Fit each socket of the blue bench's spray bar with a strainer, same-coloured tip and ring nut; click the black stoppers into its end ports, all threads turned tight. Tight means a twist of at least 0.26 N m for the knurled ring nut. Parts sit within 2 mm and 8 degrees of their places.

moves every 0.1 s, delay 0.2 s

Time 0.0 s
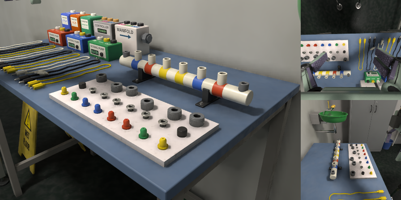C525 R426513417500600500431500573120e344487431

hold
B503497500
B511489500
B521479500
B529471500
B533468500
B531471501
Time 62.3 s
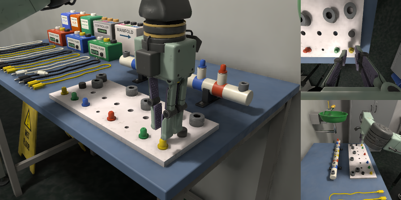C525 R503558353500600500571500430023e445502422

hold
R500501500
R500508500
R500515500
R500516499
R500511499
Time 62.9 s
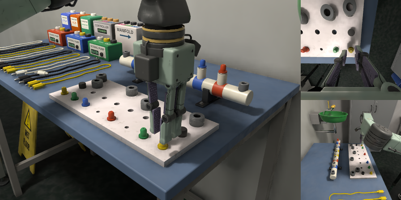C525 R503561353500600500571500430023e445504422

hold
hold
R500500500
R500500500500500500486
hold
hold
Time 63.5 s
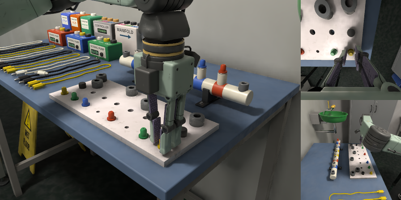C525 R503564353500600500571500430023e446505423

hold
hold
hold
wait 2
R500495500
R500489503
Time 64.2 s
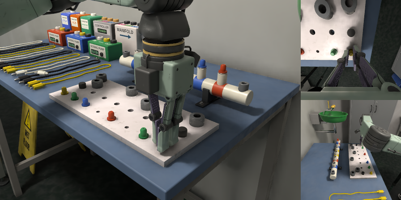C525 R503564353500600500571500430011e446505423

R503485517
R507484533
R511483546
R512483551
R512483553
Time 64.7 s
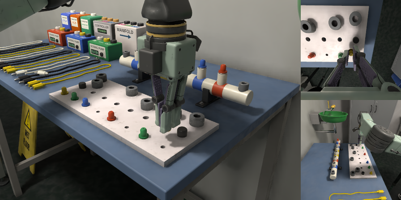C525 R505558362500600500571500430011e442503425

R512483553
R512484553e487502508
R512484554
R512486554
R512486554
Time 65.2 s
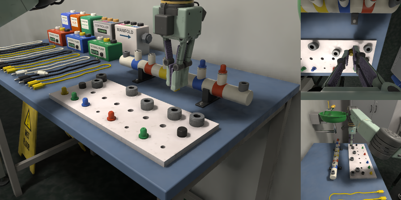C525 R512549389500600499571500430011e433503430

R512489552
R511491551
R509496540
R507499527
R504501514
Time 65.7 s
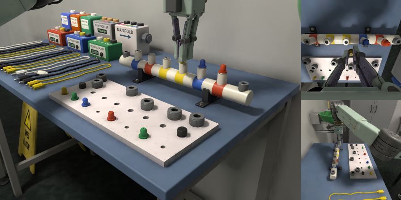C525 R519543418500600499571500430011e432503431

hold
hold
hold
hold
hold
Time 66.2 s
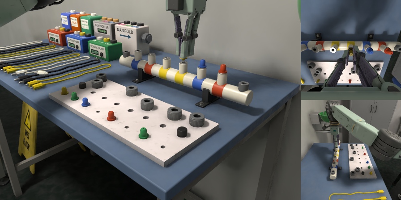C525 R520543421500600500571500430011e432503431

R500501500
R500502500
R500504500
R500505500
R500506500
R500505500
hold
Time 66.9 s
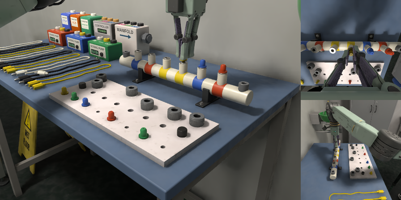C525 R520545421500600500571500430011e432504431

hold
hold
R501500500500500500512
hold
hold
hold
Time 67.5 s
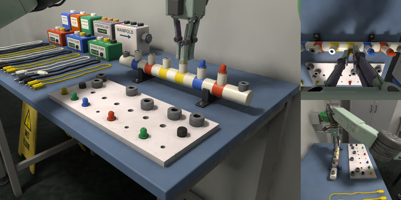C525 R520546421500600500571500430013e432504431

hold
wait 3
R500492500
R498482500
R493471499
R484467498
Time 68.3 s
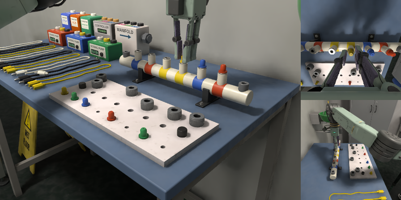C525 R520544421500600500571500430023e432503431

R470469497
R457479496
R450493496
R446504495e451505517
R447513495
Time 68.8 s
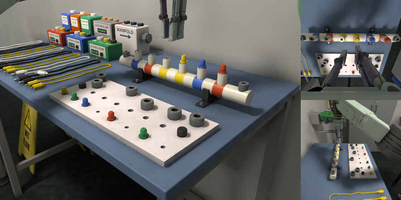C525 R506530420500600500571500430023e418496434

R449517495
R449521495
R450523495
R450526495e448509502
R452526495e447504497
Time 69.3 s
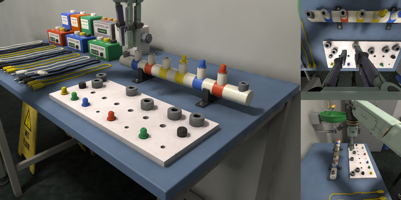C525 R479538418501600501571500430023e392502441

R451527495e447508495
R452527495e450514494
R453527496
R456524496
R466518497
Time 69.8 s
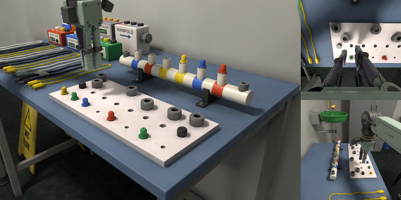C525 R457550416500600500571500430023e371505439

R476512497
R488505499
hold
R499500500
hold
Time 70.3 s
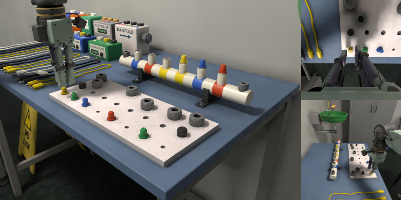C525 R441558415500600500571500430023e355512435

R500501500
R501508500
R501515500
R500515500
R499511500
hold
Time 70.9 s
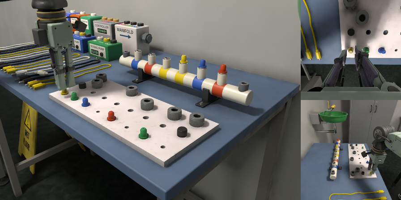C525 R441562415500600500571500430023e355514436

R500502500
hold
R500500500500500500486
hold
hold
hold
